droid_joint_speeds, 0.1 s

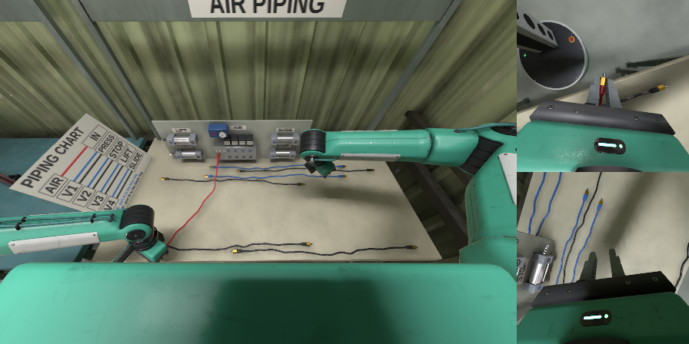R joints 83 42 -101 117 -122 101 -42, 529 -241 166, 24 -43 -87, -87 -49 1, 24. L joints 63 75 -109 138 63 -81 -139, 230 347 54, -30 14 -94, 46 89 -1, 12. Torso joints 769. Base. Head 0 53. Camera 129 1 691, 60 0 -80, 0 -100 0

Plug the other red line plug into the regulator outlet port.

[0.00, 0.00, 0.00, 0.00, 0.00, 0.00, 0.00, 0.78, 0.12, 0.06, 0.11, 0.12, 0.18, -0.15, -0.01, 1.00, -0.001, 0.000, 0.000, 0.00, 0.00, 0.00]
